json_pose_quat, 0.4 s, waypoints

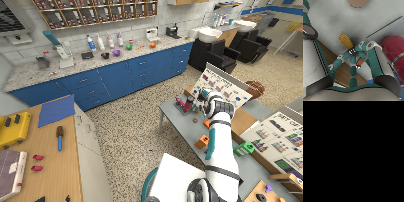R 766 67 36, 0 0 -100, 56 83 0, 93, tips 0 -119 127, 18 -3 144, 13 18 147, -14 18 146, -17 -3 143. Base. Head 25 50. Camera 14 220 904, 58 27 -77, 42 -91 0
{"arm": {"position": [0.766, 0.067, 0.036], "rotation": [0.000, 0.292, 0.956, -0.002], "gripper": 0.093, "thumb": [0.000, -0.119, 0.127], "index": [0.018, -0.003, 0.144], "middle": [0.013, 0.018, 0.147], "ring": [-0.014, 0.018, 0.146], "little": [-0.017, -0.003, 0.143]}, "base": [0.000, 0.000, 0.000], "head": [0.438, 0.873]}

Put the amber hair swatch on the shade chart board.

{"arm": {"position": [0.749, 0.032, 0.113], "rotation": [-0.001, 0.316, 0.949, 0.001], "gripper": 0.094, "index": [0.004, -0.003, 0.136], "middle": [0.013, 0.019, 0.147], "little": [-0.003, -0.002, 0.136]}}
